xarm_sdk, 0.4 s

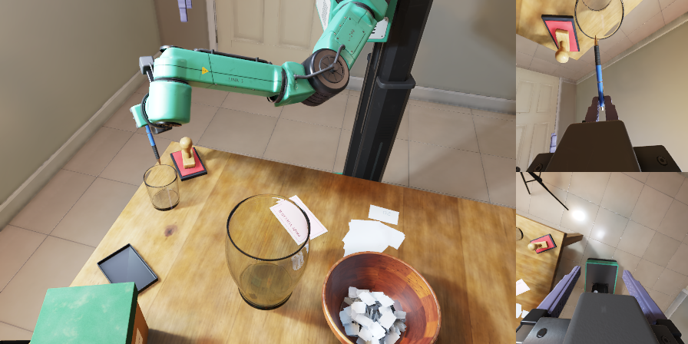R 495 31 1056, 0 0 -100, 0 -100 0, 80. L 550 390 965, 44 -68 -59, 84 54 1, 10. Camera 314 1074 1455, -1 -72 -69, -100 1 1
right.set_servo_cartesian([494.8, 31.0, 1055.8, 179.9, 0.1, 0.0])
right.set_gripper_position(850)
left.set_servo_cartesian([550.4, 390.1, 965.0, 179.2, 53.9, 122.1])
left.set_gripper_position(107)

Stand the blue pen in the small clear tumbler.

right.set_servo_cartesian([494.4, 30.7, 1055.9, 179.9, 0.1, 0.0])
left.set_servo_cartesian([544.6, 413.2, 914.1, 179.2, 55.6, 122.6])
left.set_gripper_position(0)
